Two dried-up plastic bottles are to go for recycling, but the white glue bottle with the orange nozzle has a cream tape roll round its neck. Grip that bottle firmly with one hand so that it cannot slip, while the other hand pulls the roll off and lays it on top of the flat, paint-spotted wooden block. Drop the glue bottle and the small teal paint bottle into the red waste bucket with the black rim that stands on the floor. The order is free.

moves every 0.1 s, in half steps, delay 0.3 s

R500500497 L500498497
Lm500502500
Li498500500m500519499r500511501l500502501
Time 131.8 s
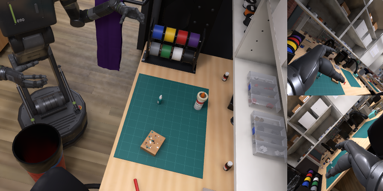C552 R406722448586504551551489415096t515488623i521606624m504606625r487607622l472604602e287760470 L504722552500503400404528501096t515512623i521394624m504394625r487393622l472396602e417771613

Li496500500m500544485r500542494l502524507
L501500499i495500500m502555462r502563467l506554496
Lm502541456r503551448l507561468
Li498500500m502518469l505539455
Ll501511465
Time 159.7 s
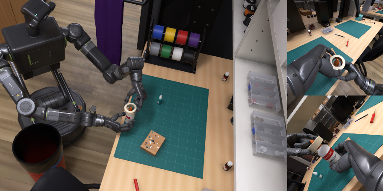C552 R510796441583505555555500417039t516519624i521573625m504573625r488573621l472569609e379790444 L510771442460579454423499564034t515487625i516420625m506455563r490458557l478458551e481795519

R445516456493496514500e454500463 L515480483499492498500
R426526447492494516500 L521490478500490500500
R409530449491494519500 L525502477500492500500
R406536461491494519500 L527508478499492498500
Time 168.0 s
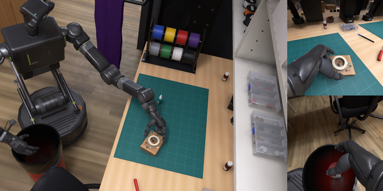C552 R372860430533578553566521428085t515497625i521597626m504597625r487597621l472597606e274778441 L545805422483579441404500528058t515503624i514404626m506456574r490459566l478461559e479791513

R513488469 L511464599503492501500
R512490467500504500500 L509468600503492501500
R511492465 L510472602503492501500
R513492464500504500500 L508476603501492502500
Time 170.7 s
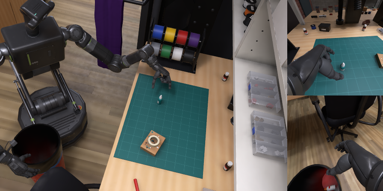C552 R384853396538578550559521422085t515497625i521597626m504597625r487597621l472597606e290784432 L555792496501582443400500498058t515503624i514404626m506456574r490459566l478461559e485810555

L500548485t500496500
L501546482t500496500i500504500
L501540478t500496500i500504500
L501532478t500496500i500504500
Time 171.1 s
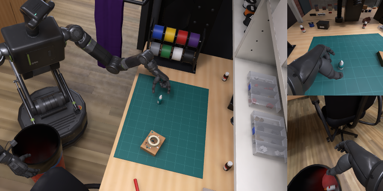C552 R384853396538578550559521422085t515497625i521597626m504597625r487597621l472597606e290784432 L555801493501582443400500498050t515497624i515409626m506456574r490459566l478461559e482814555

L498518486t500496500i500504500
L498504496t500496500i500504500
Lt500496500i500504500
R498498501 Lt500496500i500505500
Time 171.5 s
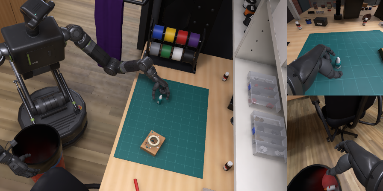C552 R384853396538578550559521422085t515497625i521597626m504597625r487597621l472597606e290784432 L556810488501582443400500498042t515492624i515414626m506456574r490459566l478461559e479817554

Lt500497500i500505500
Lt500497500i500505500
Lt500497500i500505500
Lt500496500i500505500
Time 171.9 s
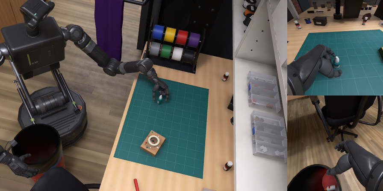C552 R384853396538578550559521422085t515497625i521597626m504597625r487597621l472597606e290784432 L555810488501582443400500498035t515488624i515419626m506456574r490459566l478461559e478817553

Lt500496500i500506500
Lt500496500i500506500
Lt500496500i500506500
Lt500495500i500506500
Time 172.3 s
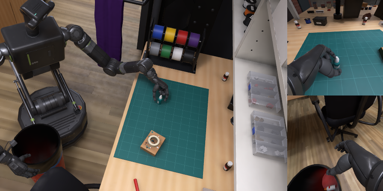C552 R384853396538578550559521422085t515497625i521597626m504597625r487597621l472597606e290784432 L555810488501582443400500498028t515484624i515425626m506456574r490459566l478461559e478817553

Lt500495500i500506500
Lt500495500i500506500
Lt500495500i500506500
Lt500495500i500507500
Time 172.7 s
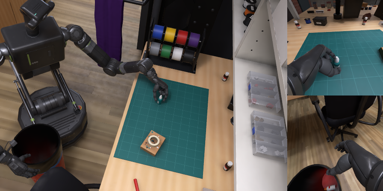C552 R384853396538578550559521422085t515497625i521597626m504597625r487597621l472597606e290784432 L555810488501582443400500498020t515479624i515432626m506456574r490459566l478461559e478817553

Lt500499499i500503499
Lt500494498i501507497m500500499r500500499
Lt501489497i502511496m500500497r500500497l501500498
Lt501485497i502513496
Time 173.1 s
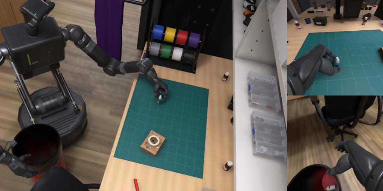C552 R384853396538578550559521422085t515497625i521597626m504597625r487597621l472597606e290784432 L555810488501582443400500498012t515475625i515438626m506456574r490459566l478461559e478817553

Li502512496m500500497r500500497l501500497
Lm500500497r500500497
Lt501487497i502513496m500500497r500500497l500500498
L493488499500504500500m500500497r500500497l500500498
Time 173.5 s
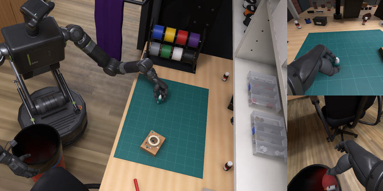C552 R384853396538578550559521422085t515497625i521597626m504597625r487597621l472597606e290784432 L555810488501582443400500498011t515474624i516440625m506456572r490459564l479460558e478817553

L481472497500514500500
L462458492499524498500m500500497r500500497l500499498
L442456485499532498500
L423464476500536500500m500500497r500499497l500499498
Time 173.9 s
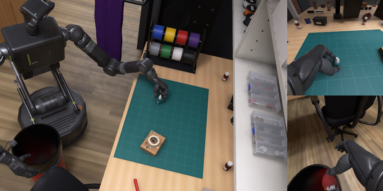C552 R384853396538578550559521422085t515497625i521597626m504597625r487597621l472597606e290784432 L555810487501582443400500498011t515474624i515439626m506456569r490460561l479460555e479817553

L409474469500538500500
L400486464498536501500m500500497l500499498
L396496463498532501500m500499498r499499499
L396504463500530500500
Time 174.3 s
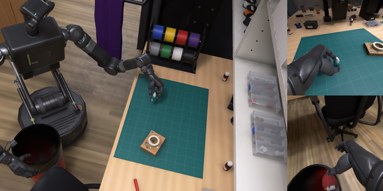C552 R384853396538578550559521422085t515497625i521597626m504597625r487597621l472597606e290784432 L544802484490582444402501519011t515474624i515439626m506456566r490459558l479459553e480816554

L397510461500528500500
L398514463498526501500
L398518463498526501500
L398520465500526500500
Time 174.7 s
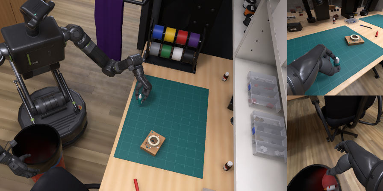C552 R384853396538578550559521422085t515497625i521597626m504597625r487597621l472597606e290784432 L522801477478582448409501541012t515474624i515439626m506455563r490458556l478458551e475820553

L400522464500524500500
L400526464498522501500
L398528465498522501500
L399530466500522500500
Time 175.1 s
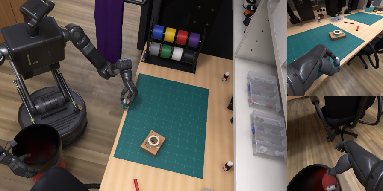C552 R384853396538578550559521422085t515497625i521597626m504597625r487597621l472597606e290784432 L501805470469582452418502557012t515474624i515439626m506455563r490458556l478458551e469825552

L404530467500522500500
L402532467500522500500
L404532467498522501500
L402536467498522501500
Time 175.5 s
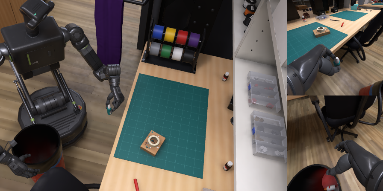C552 R383853396538578550559521422085t515497625i521597626m504597625r487597621l472597606e290784432 L480811463462582457428502569012t515474624i515439626m506455563r490458556l478458551e461830550

L403538469500522500500
L403538471499520498500e474510500
L403540471500520500500e487506505
L406542472498522501500e487504501
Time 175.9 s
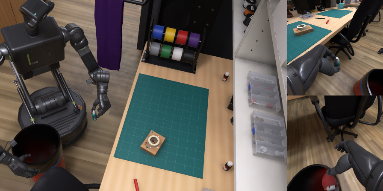C552 R383853396538578550559521422085t515497625i521597626m504597625r487597621l472597606e290784432 L459818456456582464439502580012t515474624i515439626m506455563r490458556l478458551e453834549

L406544472498522501500e497502499
L404544473498522501500e493502494
L407544474500522500500e498498490
L406546477500522500500e498498486
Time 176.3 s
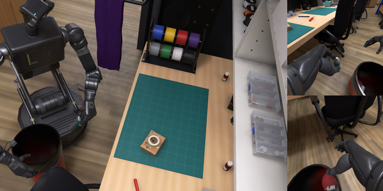C552 R383853396538578550559521422085t515497625i521597626m504597625r487597621l472597606e290784432 L439827450451582471452503588012t515474624i515439626m506455563r490458556l478458551e448835549

L408548478498522501500e506494482
L409552480498524501500e508492477
L410552481499524498500e516488471
L409556484499526498500e504492468
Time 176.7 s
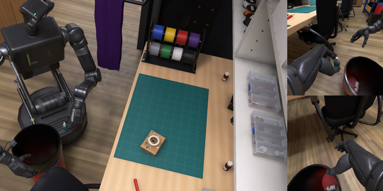C552 R383853396538578550559521422085t515497625i521597626m504597625r487597621l472597606e290784432 L418837445448583479467503594012t515474624i515439626m506455563r490458556l478458551e448835547

L413558489498528501500
L413560495498530501500
R501496502 L417562498498532501500
L432556503499530498500
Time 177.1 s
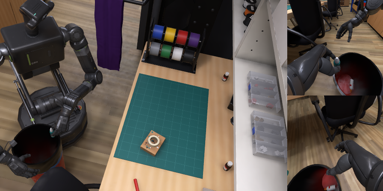C552 R383854396538578550559521422085t515497625i521597626m504597625r487597621l472597606e290784432 L399849441445583488484503599012t515474624i515439626m506455563r490458556l478458551e449834542

L451546508499524498500
L472528510498516501500
L490512506
L499502503500502500500
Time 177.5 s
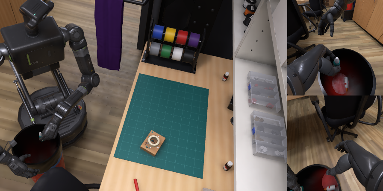C552 R383853396538578550559521422085t515497625i521597626m504597625r487597621l472597606e290784432 L382862441444583500506504600012t515474624i515439626m506455563r490458556l478458551e444834536

hold
hold
hold
hold
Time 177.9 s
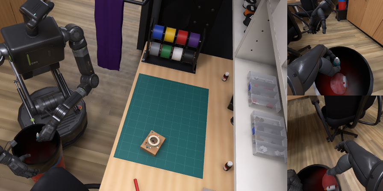C552 R384853396538578550559521422085t515497625i521597626m504597625r487597621l472597606e290784432 L378866442444583504513504599012t515474624i515439626m506455563r490458556l478458551e444833535

L501496502
hold
hold
L503498501
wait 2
Lt501490498i501509497r500499500
Lt500497499i500503499
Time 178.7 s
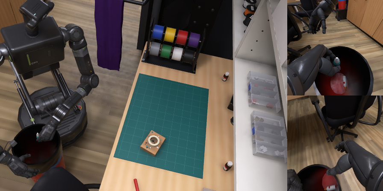C552 R383853396538578550559521422085t515497625i521597626m504597625r487597621l472597606e290784432 L378866442444583504514504599012t515474624i515439626m506455563r490458556l478458551e444833535

Lt500501500i500499500r500501500
Lt500501500i500499500r500501500
Lt500502500i500498500
Lt500502500i500498500
Lt500505500i499493500m500500502r500500501l500501501
Lt500510500i499487500m500499504r500501502
Lt500514500i500484500m500500505r500501506l501502505
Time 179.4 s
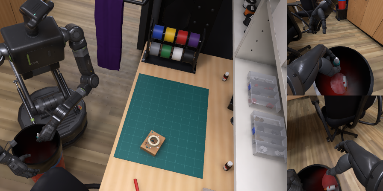C552 R384853396538578550559521422085t515497625i521597626m504597625r487597621l472597606e290784432 L378866442444583504514504599015t515476624i515437626m506455563r490459556l478458551e444833535

Lt500516500i500483500m500502507r500501504l501501504
Lt500517500i500483500m500502507r500500503l501502504
Li500486500r500500502l501501503
Lt500506500i500492499r500500502
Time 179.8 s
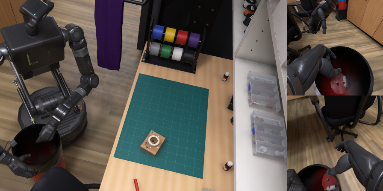C552 R383853396538578550559521422085t515497625i521597626m504597625r487597621l472597606e290784432 L378866442444583504514504599031t515485624i515425626m506454567r490460559l478460553e444833535

Lt500501500m500500501r500500502
Lr500500502l500500501
Lr500500502l500500501
Lr500500502
